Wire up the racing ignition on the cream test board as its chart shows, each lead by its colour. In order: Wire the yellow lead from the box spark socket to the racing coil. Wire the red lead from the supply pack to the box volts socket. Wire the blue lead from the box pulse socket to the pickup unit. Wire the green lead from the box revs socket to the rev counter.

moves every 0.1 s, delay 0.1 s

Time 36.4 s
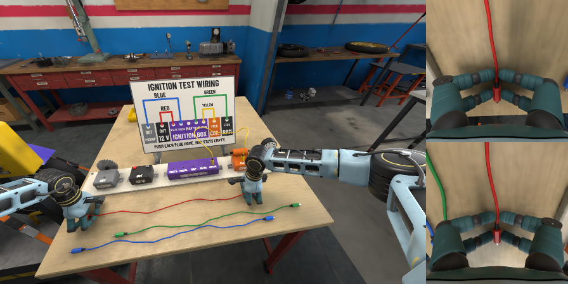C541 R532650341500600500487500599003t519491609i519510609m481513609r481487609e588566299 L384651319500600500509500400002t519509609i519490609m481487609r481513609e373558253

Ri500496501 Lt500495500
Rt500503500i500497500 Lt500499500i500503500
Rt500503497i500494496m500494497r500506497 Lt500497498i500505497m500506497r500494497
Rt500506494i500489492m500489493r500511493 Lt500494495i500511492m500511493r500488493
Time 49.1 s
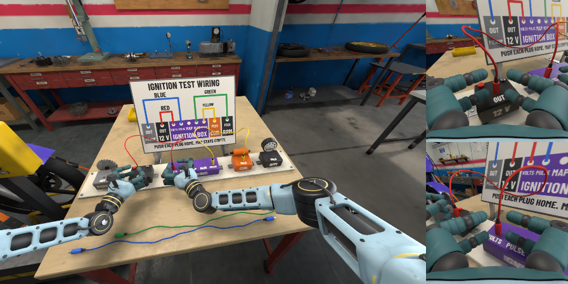C541 R456625361437503578578501563025t519479609i519520609m481521609r481479609e559590300 L421625356520503598598505480025t519521609i519480609m481480609r481520609e377570256

R512483481502483500500e531484503 L501486484496505503500
R516483480501480498500 L501483483494508506500
R525486478501479495500 L500482478492510507500
R532489478500479492500 L498484474491510508500
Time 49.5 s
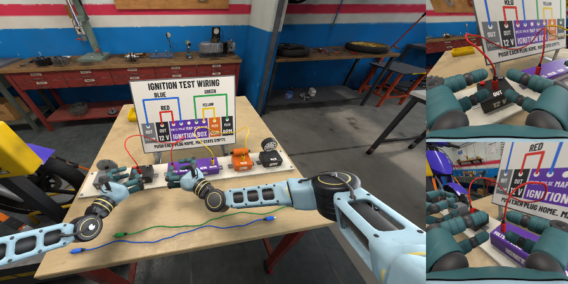C541 R460618352424503565565499576025t519479609i519520609m481520609r481480609e570584301 L420620349524508597597507476025t519520609i519480609m481480609r481520609e373566248

R538494479499480488500 L494488470490510509500
R541498480498482485500 L491492469490510510500
R542501481498484483500 L488496469490510511500
R542502482498486482500 L487499469490509511500
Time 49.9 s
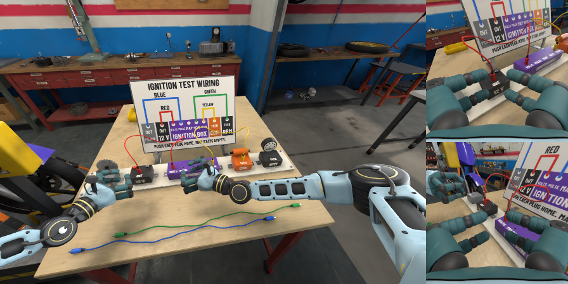C541 R472615345412514546545493589024t519479609i519520609m481520609r481480609e586576298 L418616339533522592592514463025t519520609i519480609m481480609r481520609e368561234

R542503483498488480500 L486501469489508511500
R542503483498489479500 L486502470489508511500
R540503483498490479500 L486503471489508512500
R540503483497490479500 L486504472489509512500
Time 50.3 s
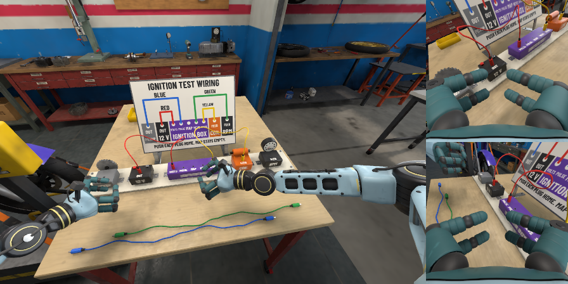C541 R485617339412533533531488594024t519479609i519520609m481520609r481480609e598566292 L414616330537536585586520454025t519520609i519480609m481480609r481520609e368559219

R539503483497491478500 L486504472489509513500
R539503483498491478500 L486504473488509514500
R539503483498492478500 L485504473488509515500
R539504483498493478500 L485505472487510515500
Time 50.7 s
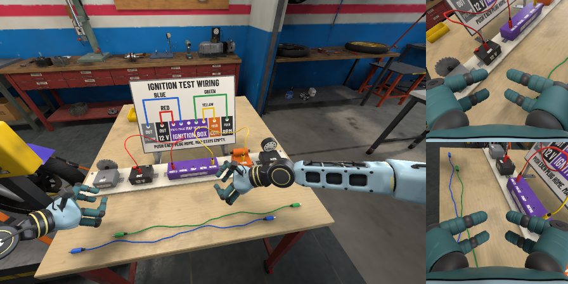C541 R499618333420555523517484597024t519479609i519520609m481520609r481480609e606559285 L409618320539553575577525442025t519520609i519480609m481480609r481520609e369558209

R538504484497495478500 L485505473487510516500
R537503485497496479500 L486505474487510516500
R535503486497497480500 L487505476486510516500
R533503486497497481500 L488506478486510516500
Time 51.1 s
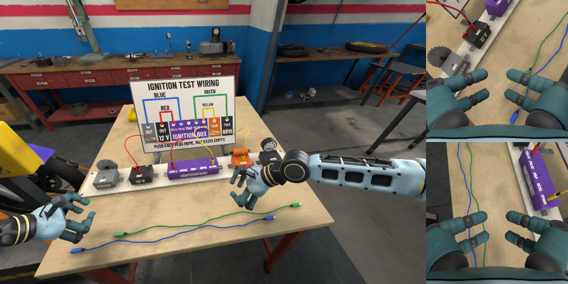C541 R514620327437576515504484599024t519479609i519520609m481520609r481480609e610555279 L403620309535572560563530428025t519520609i519480609m481480609r481520609e370558204

R531504487497498481500 L489508480485510515500
R530504488498498482500 L490509481485510515500
R528506489498499482500 L491510483485510515500
R526507489497499482500 L492511485485511514500
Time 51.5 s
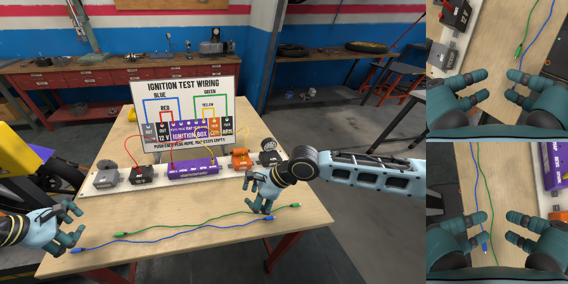C541 R524622322453587511498487599024t519479609i519520609m481520609r481480609e612554276 L399623302528585545550527418025t519520609i519480609m481480609r481520609e370557205

R524510490496498481500 L493512487484511514500
R521511491496497481500 L494513489484511513500
R518513493496497481500 L495514491484511513500
R515514493496496482500 L496514493484511513500
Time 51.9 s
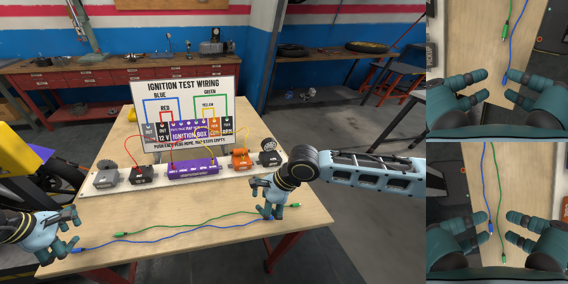C541 R534625318475597506493492599024t519479609i519520609m481520609r481480609e612553277 L396628296516596523532517407025t519520609i519480609m481480609r481520609e368556211

R512514494497495483500 L498513495486510512500
R509515495497495485500 L499512496488509511500
R508520496498497489500e487498517 L500515497492506507500
R507525496 L500519497495503504500
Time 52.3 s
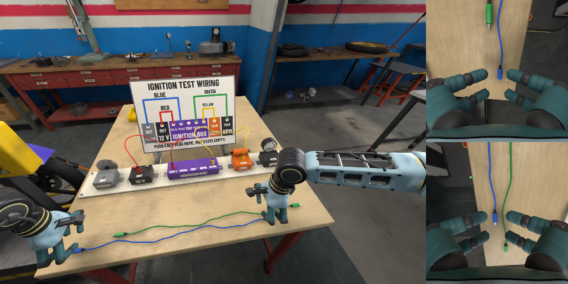C541 R539631316495600501487498599024t519479609i519520609m481520609r481480609e607552283 L394633294503600504518504402025t519520609i519480609m481480609r481520609e367557221

R505526497 L500520497
R503522498 L501516498
R501514499 L501510498
L500505499
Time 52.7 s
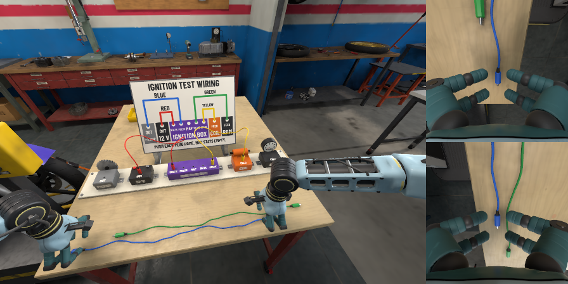C541 R541640315500600500486500599024t519479609i519520609m481520609r481480609e605554286 L394640293500600500515500401025t519520609i519480609m481480609r481520609e367559226

R500502499
hold
hold
hold
R501505499t500501499i500498499m500498499r500502499 L502505499
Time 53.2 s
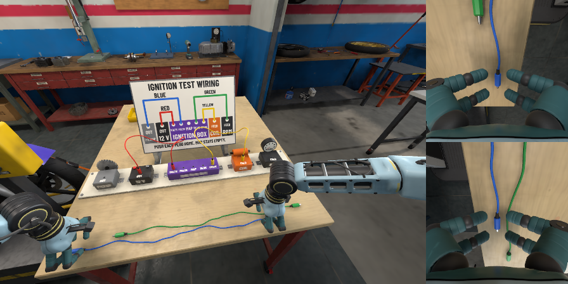C541 R541642315500600500486500599024t519479609i519520609m481520609r481480609e604555287 L394642293500600500515500401025t519520609i519480609m481480609r481520609e367559226

R501511500t500504498i500493497m500494497r500506497 L502510499
R500516500t500501500i500498499m500498499r500502499 L502515499
R500517500500499500500t500504498i500493496m500493496r500507496 L501517500
R500516499t500501500i500499500m500499500r500501500 L501516499
